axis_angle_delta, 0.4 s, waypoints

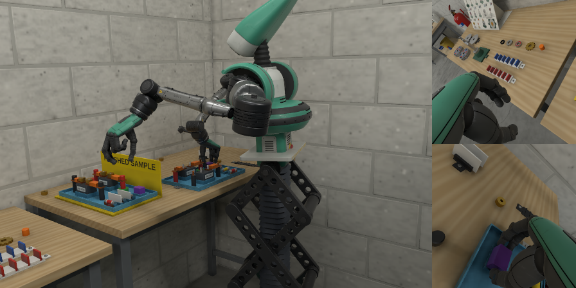R 338 -200 31, 0 -1 -100, -26 -97 1, 35, tips 16 21 124, 24 72 125, 4 71 125, -10 43 56, -22 42 51. L 312 499 224, 0 0 -100, -71 -71 0, 36, tips 15 -21 125, 23 -72 126, 7 -72 126, -10 -40 66, -22 -39 59. Base. Camera -405 1478 502, 38 -90 -20, -92 -38 -3

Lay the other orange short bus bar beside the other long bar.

right position: 0.3 0.0 2.2; rotation: -0.06 0.03 1.00 0.5; gripper: 4.9; thumb: -0.1 -0.7 0.0; index: 0.0 0.6 0.0; middle: 0.2 0.8 0.0; ring: 0.0 -0.1 0.8; little: 0.0 -0.2 0.6
left position: 0.0 0.0 0.0; gripper: 3.6; thumb: 0.0 0.0 0.0; index: 0.0 0.0 0.0; middle: 0.0 0.0 0.0; ring: 0.0 0.0 -0.1; little: 0.0 0.0 0.0
base: 0.0 0.0 0.0
